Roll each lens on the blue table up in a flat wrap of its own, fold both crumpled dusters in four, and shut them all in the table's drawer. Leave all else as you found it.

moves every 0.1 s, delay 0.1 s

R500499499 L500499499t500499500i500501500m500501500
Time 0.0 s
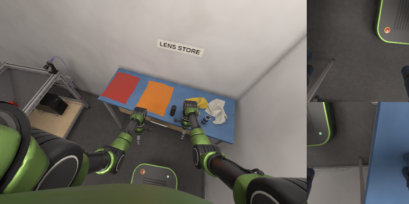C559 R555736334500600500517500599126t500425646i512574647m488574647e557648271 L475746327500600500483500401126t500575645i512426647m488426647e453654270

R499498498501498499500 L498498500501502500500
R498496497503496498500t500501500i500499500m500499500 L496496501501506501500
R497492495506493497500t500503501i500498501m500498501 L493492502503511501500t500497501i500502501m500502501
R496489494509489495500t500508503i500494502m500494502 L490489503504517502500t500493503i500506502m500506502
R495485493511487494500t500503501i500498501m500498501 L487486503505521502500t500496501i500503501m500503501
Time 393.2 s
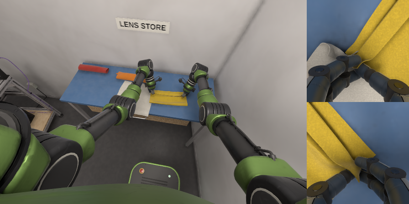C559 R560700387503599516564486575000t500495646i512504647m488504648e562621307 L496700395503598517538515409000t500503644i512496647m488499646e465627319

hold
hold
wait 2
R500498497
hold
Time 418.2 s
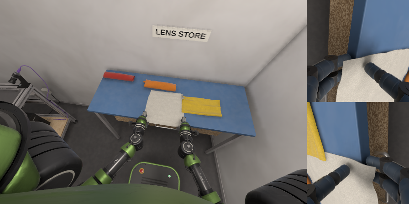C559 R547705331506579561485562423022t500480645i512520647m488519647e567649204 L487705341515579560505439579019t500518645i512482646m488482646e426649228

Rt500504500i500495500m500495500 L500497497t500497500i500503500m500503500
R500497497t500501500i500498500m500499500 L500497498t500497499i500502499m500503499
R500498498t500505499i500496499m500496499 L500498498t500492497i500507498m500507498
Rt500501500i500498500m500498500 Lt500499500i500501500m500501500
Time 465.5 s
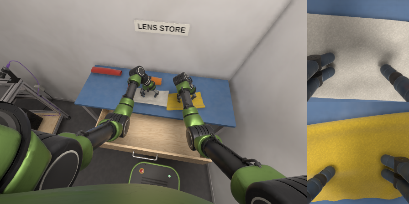C559 R558701376500600500400500495067t500457646i512541647m488542646e550638289 L493701386500600500599500483067t500542645i512458647m488459646e458640304

R500502499 L500502499
R500503499 L500502499
hold
hold
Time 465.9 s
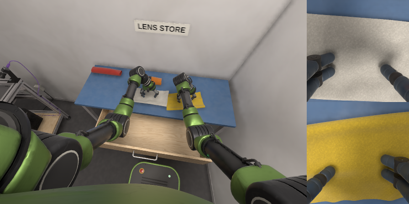C559 R558702376500600500400500495067t500457646i512541647m488542646e550638289 L493701386500600500599500483067t500542645i512458647m488459646e458640304

hold
hold
R500500498500499501500 L500500498
R500501498 L500501498500500501500
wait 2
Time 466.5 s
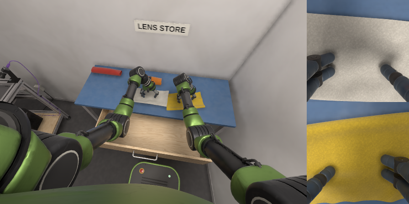C559 R558702376500600500400500494067t500457646i512541647m488542646e550638289 L493702386499600500599501483067t500542645i512458647m488459646e458640304

R500500499
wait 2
R499500499t500504500i500497500m500497500 L501499499t500496500i500503500m500503500
R498500499t500511498i500492499m500492499 L502499499t500490499i500508499m500508499
R497500499t500518497i500487499m500487499 L503499499t500483498i500513499m500513499
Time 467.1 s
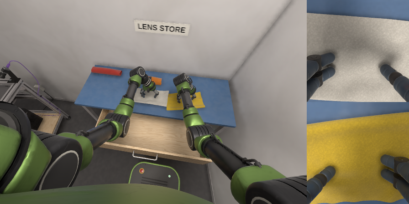C559 R558702376499600500400499494064t500459646i512540647m488541646e550638289 L493702386499600500599501483064t500541645i512459647m488460646e458640304

Rt500519496i500485498m500485498 L503499499t500481496i500515498m500515498
R497499499t500514497i500487498m500487498 L503499499t500485497i500513498m500513498
Rt500507499i500491499m500492499 L503499498t500493499i500508499m500508499
R497499498t500499501i500498500m500498500 L503499498t500501501i500501500m500501500
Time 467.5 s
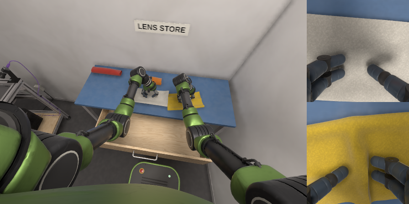C559 R557702376499600500400499494029t500479642i512525645m488525644e550638289 L494702386499600500599501483028t500521642i512475644m488476644e458640304

R497499498t500492503i500505502m500504502 L503499498t500508503i500495502m500495502
R497499498t500488503i500508502m500508502 L503499498t500512503i500492502m500492502
R497499499t500492503i500505502m500505502 L503499499t500508503i500495502m500495502
R497500499t500496501i500503501 L504499499t500504501
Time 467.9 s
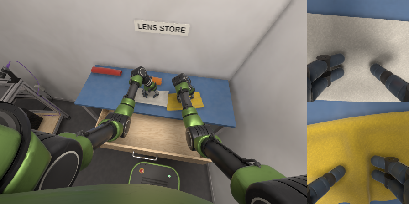C559 R556702376499600500400499494040t500471645i512528646m488528646e549638289 L495702385499600500599501483040t500529645i512471646m488471646e459640304

R497500499i500501500
R497500499t500506499i500496499m500496499 L504500498t500494499i500505499m500505499
R497500499t500511497i500492498m500492498 Lt500489497i500509498m500509498
R497500499t500517495i500488497m500488497 L503500498t500483495i500513497m500513497
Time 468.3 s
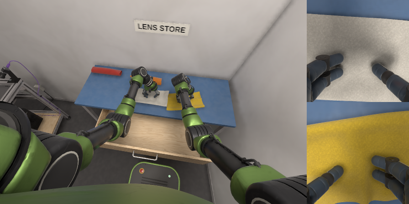C559 R555702376499600500400499494038t500472645i512527646m488527646e549638289 L496702386499600500599501483038t500528645i512472646m488472646e459640304

R497499499t500515495i500488497m500488497 L503499498t500485495i500512497m500512497
Rt500507498i500493499m500493499 Lt500507503i500496502m500496502
Rt500500502i500497501m500498501
Rt500497503i500500502 L500499499t500512504i500492502
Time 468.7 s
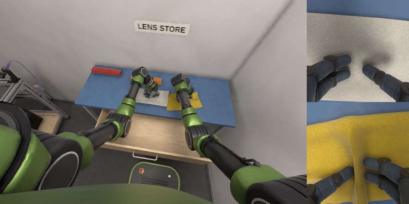C559 R554702376499600500400499494012t500486641i512515644m488516644e549638289 L497702385499600500599501483028t500522644i512477646m488478646e459640304

Rt500496503i500502502m500502502
Ri500501501m500501501 Lt500503500m500498500
Ri500501501m500501501 L500499499
Rt500499501
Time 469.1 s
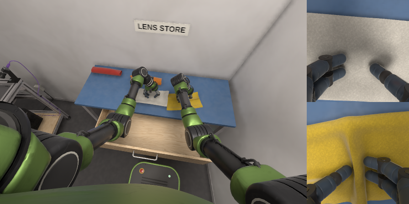C559 R554702376499600500400499494018t500482645i512517646m488518646e549638289 L497702385499600500599501483036t500528645i512474646m488474647e459640304

Rt500499501
Rt500499501
L500497499
L500495499t500499500
L500494499
L500495499
L500496499
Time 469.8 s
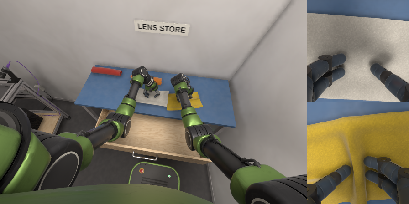C559 R554702376499600500400499494018t500482645i512517646m488518646e549638289 L497701385499600500599501483036t500527645i512474646m488474647e459640304

hold
hold
hold
hold
hold
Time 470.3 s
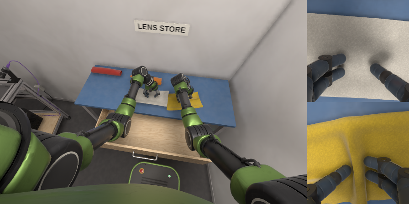C559 R554702376499600500400499494018t500482645i512517646m488518646e549638289 L497700385499600500599501483035t500527645i512474646m488474647e459640304

hold
hold
L501499499
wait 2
L500499499t500503500i500497500m500497500
L499499499t500505500i500495500m500496500
L498499499t500505500i500495500m500495500
Lt500504500i500496500
L498499499t500504500i500496500m500496500
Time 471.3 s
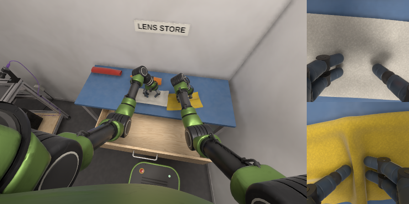C559 R554702376499600500400499494018t500482645i512517646m488518646e549638289 L497700385499600500599501483043t500531645i512470646m488470647e459640304

Lt500504500i500496500m500496500
L498499500t500505500i500495500m500495500
hold
Lt500505500i500495500m500495500
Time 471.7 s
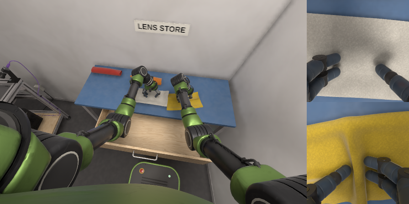C559 R554702376499600500400499494018t500482645i512517646m488518646e549638289 L496700385499600500599501483052t500535645i512466646m488466647e459640304

L499500499i500496500m500496500
L498500499t500505500i500494500m500494500
Li500496500m500496500
L498499499t500505500i500495500m500495500
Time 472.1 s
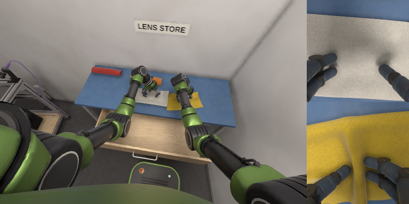C559 R554702376499600500400499494018t500482645i512517646m488518646e549638289 L495700386499600500599501483064t500541645i512460646m488460647e459640304

hold
L499499499t500506500i500494500m500494500
L498499499t500504500i500496500m500496500
Lt500506500i500494500m500494500
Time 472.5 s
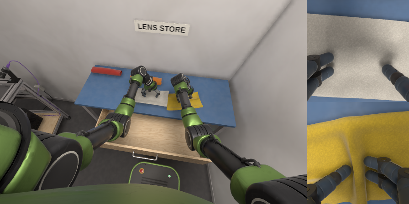C559 R554702376499600500400499494018t500482645i512517646m488518646e549638289 L495700386499600500599501483072t500545645i512456646m488456647e459640304

L498499499t500503500i500496500m500496500
Lt500505500i500495500m500494500
L498499499m500496500
Lt500506500i500495500m500495500
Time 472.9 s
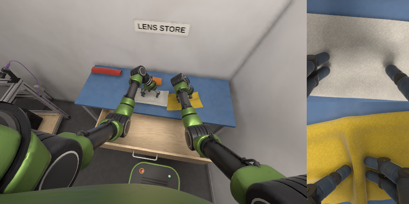C559 R554702376499600500400499494018t500482645i512517646m488518646e549638289 L494700386499600500599501483083t500551645i512450647m488450647e459640304

Lt500504500
L499500500t500505500i500494500m500495500
L498500500i500496500
Lt500505500i500494500m500494500
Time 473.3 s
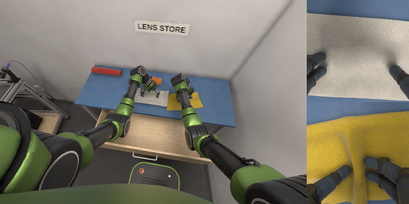C559 R554702376499600500400499494018t500482645i512517646m488518646e549638289 L494700386499600500599501483094t500556645i512445647m488445647e458640304

L498499499i500496500
Lt500506500i500495500m500495500
L498499499t500504500
hold
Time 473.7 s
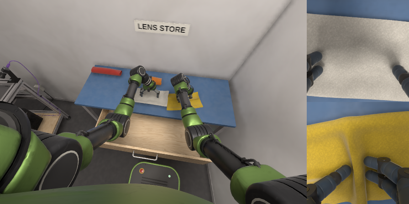C559 R554702376499600500400499494018t500482645i512517646m488518646e549638289 L493700386499600500599501483105t500561645i512440647m488439647e458640304

hold
Li500499500
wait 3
L501500499
L500502499
L500503499
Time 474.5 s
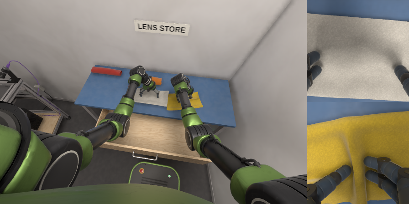C559 R554702376499600500400499494018t500482645i512517646m488518646e549638289 L493700386499600500599501483109t500564645i512437647m488438647e458640304

L500503499
L500503499
hold
L500502499
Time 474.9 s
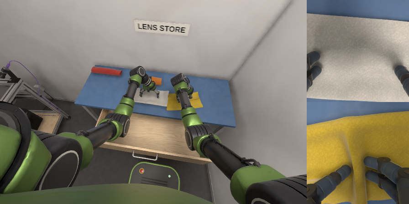C559 R554702376499600500400499494018t500482645i512517646m488518646e549638289 L493701386499600500599501483109t500564645i512437647m488438647e458640304

hold
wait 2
L500500499
hold
hold
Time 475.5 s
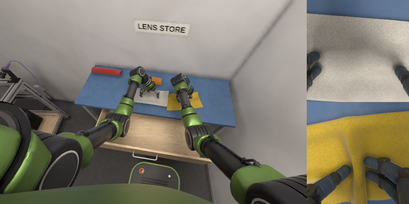C559 R554702376499600500400499494018t500482645i512517646m488518646e549638289 L493702386499600500599501483109t500564645i512437647m488438647e458640304

hold
L501500498m500499500
L502500498t500493502i500504501m500503501
L503500498t500486502i500510501m500509501
L503500498t500479502i500515502m500515502
L503501498t500482501i500513501m500514501
Lt500484499i500512500m500512500
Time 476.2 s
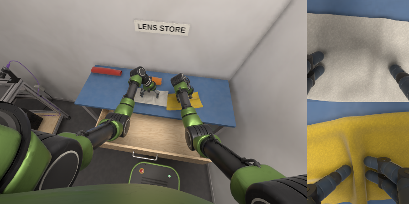C559 R554702376499600500400499494018t500482645i512517646m488518646e549638289 L494702386499600500599501483092t500554647i512445648m488445648e458640304

L502502499t500490498i500509499m500509499
L502502499t500495499i500506499
L503502498500500500500t500502499i500500499m500500499
L503501498t500505499m500499499
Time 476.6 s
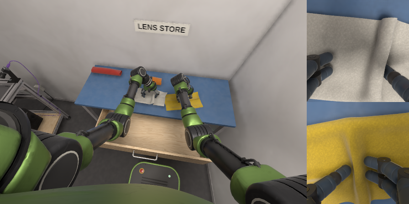C559 R554702376499600500400499494019t500482645i512517646m488518646e549638289 L494702386499600500599501483067t500540646i512456647m488456648e459640304

Rt500499500 L503501498t500514499i500491499m500492499
L503501498t500507500i500498500m500498500
L503500498t500509500i500494500m500494500
L503500498t500504500i500498500m500497500
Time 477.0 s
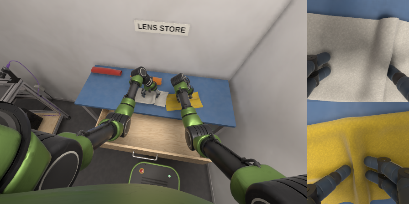C559 R554702376499600500400499494019t500481645i512517646m488518646e549638289 L495702386499600500599501483081t500550645i512451647m488452647e459640304

L503500498i500498500
L503500498t500501500
L503500498t500492500i500506500m500505500
L503500498t500484500i500512500m500512500
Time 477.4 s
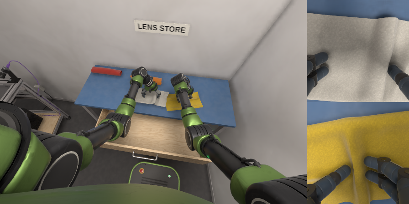C559 R554702376499600500400499494019t500481645i512517646m488518646e549638289 L496702386499600500599501483087t500553645i512449647m488449647e459640304

Lt500479499i500516500m500516500
Li500513499m500514499
Lt500489499i500511499m500511499
Li500509499m500508499
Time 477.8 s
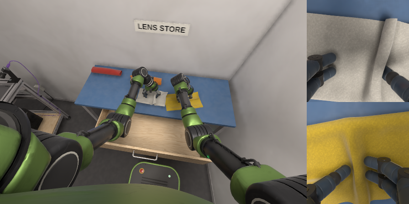C559 R554702376499600500400499494019t500481645i512517646m488518646e549638289 L497702385499600500599501483055t500534645i512462646m488462646e459640304

Li500506500
Lm500503500
Lm500502501
Lt500499501
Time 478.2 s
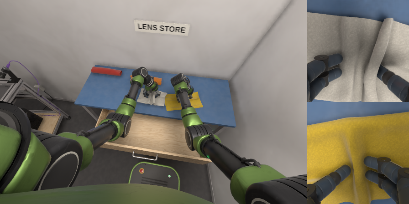C559 R554702376499600500400499494019t500481645i512517646m488518646e549638289 L497702385499600500599501483043t500530644i512470646m488470646e459640304

Lt500500501
hold
hold
Li500500501
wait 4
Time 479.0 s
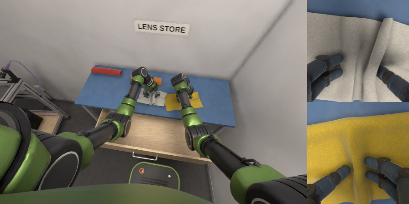C559 R554702376499600500400499494019t500481645i512517646m488518646e549638289 L497702385499600500599501483042t500530645i512471647m488470646e459640304

R500498499 Lt500504501i500496501m500496501
R500496499 L499500499t500518502i500483502m500483502
R501495500 Lt500531501i500469501m500469501
R501494500i500501500 L498501499t500532499i500468499m500469499
Rt500496501i500504501m500504501 L498502499t500526497i500473497m500473497
L498501500t500518496i500481496m500481496
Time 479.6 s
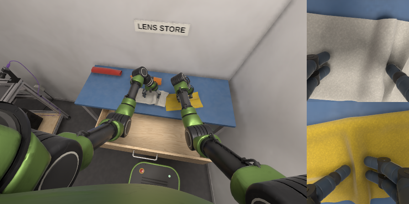C559 R554701376499600500400499494019t500481645i512517646m488518646e549638289 L497702385499600500599501483094t500556647i512445648m488445648e459640304

Rt500488500i500513500m500513500 L498500500t500512497i500492498m500492498
Rt500497500i500504500m500504500 L498499499t500506498i500501500m500502500
R501499499t500491500i500510500m500510500 L498499499t500493502i500507502m500507502
Rt500497500i500504500m500503500 Lt500482504i500512503m500511503
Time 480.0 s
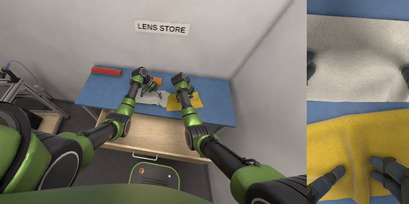C559 R555701376499600500400499494036t500472646i512526647m488526647e549638289 L496702385499600500599501483126t500574643i512430645m488430645e459640304

Rt500489500i500512500m500511500 L498499499t500475505i500516504m500515504
Rt500497500i500503500m500503500 Li500513502m500512502
R500499500t500490500i500509500m500510500 L498500499t500491501i500507501m500507501
Rt500491500i500509500m500509500 L498502499t500499499i500501499m500501499
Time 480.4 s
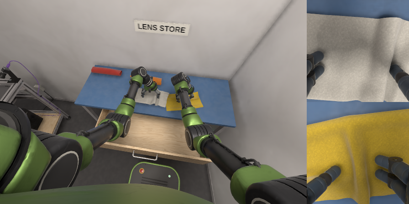C559 R555701376499600500400499494051t500465646i512534647m488534647e549638289 L495702386499600500599501483093t500554648i512444649m488443649e459640304

R501499500 L498502499t500502499
L498502499t500503499i500498499m500498499
Rm500502500 L498501499t500502499i500499499m500499499
L498501499t500502499i500499499m500499499
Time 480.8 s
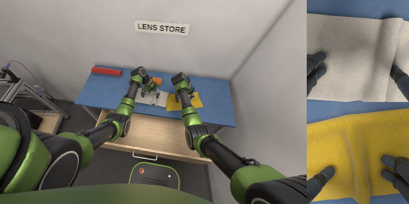C559 R555700376499600500400499494068t500457646i512542647m488542647e549638289 L495702386499600500599501483091t500554647i512445648m488445648e459640304

L498501499t500502499i500499499m500499499
L498501499
L498500499
L498500499
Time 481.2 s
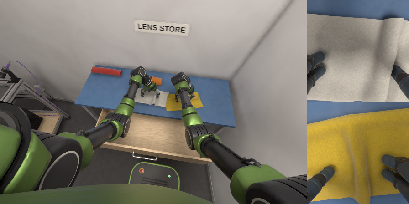C559 R555700376499600500400499494069t500456646i512543647m488542647e549638289 L494702386499600500599501483094t500556646i512444647m488444647e458640304

L498500499t500499500
L498500499
L498500500t500499500
L498500500
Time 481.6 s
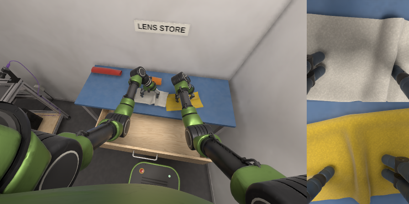C559 R555700376499600500400499494069t500456646i512543647m488542647e549638289 L494702386499600500599501483095t500556646i512444647m488444647e458640304

L497500500
hold
hold
hold
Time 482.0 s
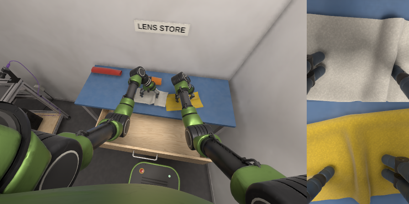C559 R555700376499600500400499494069t500456646i512543647m488542647e549638289 L493702386499600500599501483095t500556646i512444647m488444647e458640304

hold
L498500499t500502500i500499500m500498500
L497499499t500509501i500492501m500492501
L496499499t500515501i500485500m500486500
L496500499t500515500i500484499m500487500
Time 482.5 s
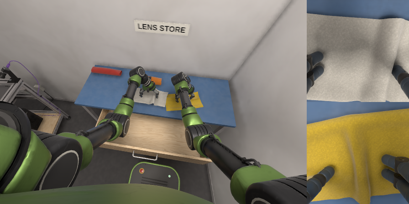C559 R555700376499600500400499494069t500456646i512543647m488542647e549638289 L492702386499600500599501483105t500561646i512439647m488439648e458640304

L496500499t500513498i500490499m500490499
L497500500t500509498
L497499500
L497499500
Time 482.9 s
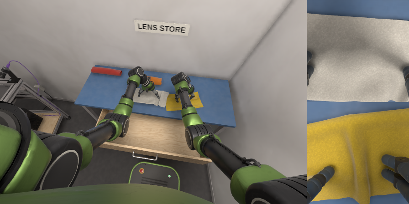C559 R555700376499600500400499494069t500456646i512543647m488542647e549638289 L491702386499600500599501483126t500578645i512426646m488426647e457640304

L496499500t500499500
L496499499t500497501
L496499499t500497501
L496499499
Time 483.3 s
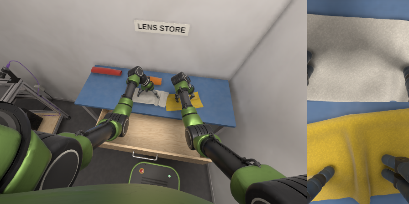C559 R555700376499600500400499494069t500456646i512543647m488542647e549638289 L490702386499600500599501483126t500577645i512426646m488426647e457640304

Lt500498501
hold
hold
Lt500498500
hold
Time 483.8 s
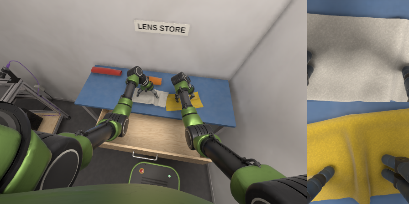C559 R555700376499600500400499494069t500456646i512543647m488542647e549638289 L489702386499600500599501483126t500575646i512426646m488426647e456640304

hold
L500495499
Rt500501500i500499500m500499500 L500491499500500501500t500497500i500503500m500503500
L500487499t500492503i500506502m500506502
L500487499t500487504i500510503m500510503
Rt500504500i500497500m500497500 L501489499t500498500i500502500m500502500
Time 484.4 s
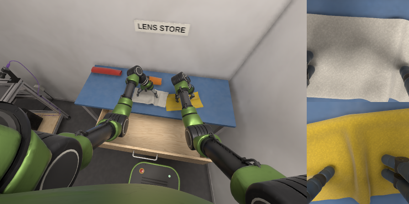C559 R555700376499600500400499494068t500457646i512542647m488542647e549638289 L489700386499600500599501483125t500571646i512429647m488429647e457640304

Rt500501500i500499500m500499500 Lt500501500i500500499m500500499
L502497499t500497500i500503500m500503500
Ri500499500 L502498499t500500498i500502499m500502499
L503499499i500502499m500502499
